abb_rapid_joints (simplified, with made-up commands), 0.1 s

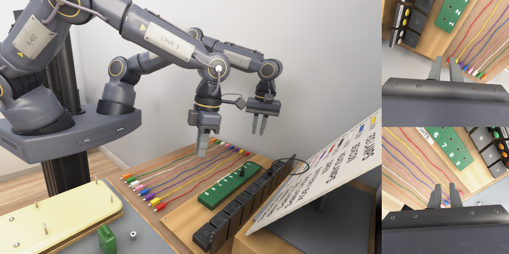R joints -20 62 9 63 -29 70 -1, 561 12 143, -4 -3 -100, 64 -77 0, 16. L joints 8 62 9 42 -32 77 -75, 660 291 143, -1 6 -100, -98 -20 0, 16. Torso joints 505. Base. Camera 760 -419 382, -45 83 -34, 86 50 7
T_ROB_R: MoveAbsJ [-19.8,62.3,9.0,62.6,-28.8,69.9,-1.2], v10, fine, tool0;
T_ROB_R: g_MoveTo 15.8;
T_ROB_L: MoveAbsJ [7.8,62.1,8.7,41.9,-31.8,77.1,-74.9], v10, fine, tool0;
T_ROB_L: g_MoveTo 15.8;
Set_torso [505.2];
Set_base [0.0,0.0,0.0];

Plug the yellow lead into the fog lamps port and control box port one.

T_ROB_R: MoveAbsJ [-19.9,64.5,8.6,59.8,-30.0,77.7,-7.5], v150, fine, tool0;
T_ROB_L: MoveAbsJ [5.6,61.1,5.2,46.6,-36.7,75.3,-75.0], v200, fine, tool0;
